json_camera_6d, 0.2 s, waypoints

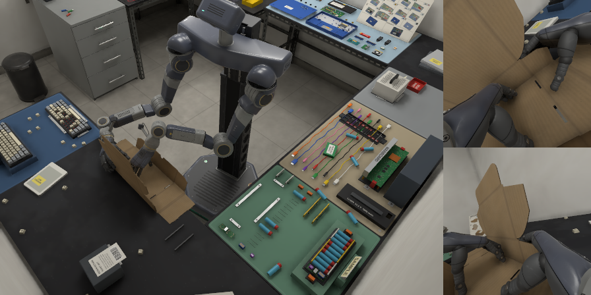R -475 69 1594, 71 70 -2, -41 39 -83, 90, tips 15 -6 124, 22 99 126, 4 100 125, -12 100 122, -28 99 105. L -379 108 1596, -5 68 73, 71 -49 50, 96, tips 15 8 123, 21 -103 125, 4 -104 126, -13 -104 122, -28 -101 104. Base. Camera 2075, 3 -66 -75
{"right": {"position": [-0.475, 0.069, 1.594], "rotation": [0.574, -0.595, -0.562, -0.408, 0.387, -0.827], "gripper": 0.090, "thumb": [0.015, -0.006, 0.124], "index": [0.022, 0.099, 0.126], "middle": [0.004, 0.100, 0.125], "ring": [-0.012, 0.100, 0.122], "little": [-0.028, 0.099, 0.105]}, "left": {"position": [-0.379, 0.108, 1.596], "rotation": [-0.701, -0.549, 0.456, 0.712, -0.491, 0.502], "gripper": 0.096, "thumb": [0.015, 0.008, 0.123], "index": [0.021, -0.103, 0.125], "middle": [0.004, -0.104, 0.126], "ring": [-0.013, -0.104, 0.122], "little": [-0.028, -0.101, 0.104]}, "base": [0.000, 0.000, 0.000]}

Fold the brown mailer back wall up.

{"right": {"position": [-0.474, 0.069, 1.596], "rotation": [0.573, -0.595, -0.564, -0.407, 0.391, -0.826], "gripper": 0.088, "thumb": [0.015, -0.005, 0.124], "index": [0.021, 0.095, 0.127], "middle": [0.004, 0.099, 0.125], "ring": [-0.012, 0.101, 0.122], "little": [-0.028, 0.100, 0.105]}, "left": {"position": [-0.377, 0.113, 1.604], "rotation": [-0.701, -0.548, 0.457, 0.713, -0.508, 0.484], "gripper": 0.082, "thumb": [0.016, 0.004, 0.125], "index": [0.021, -0.103, 0.125], "middle": [0.005, -0.100, 0.127], "ring": [-0.012, -0.104, 0.122], "little": [-0.028, -0.103, 0.103]}, "base": [0.000, 0.000, 0.000]}
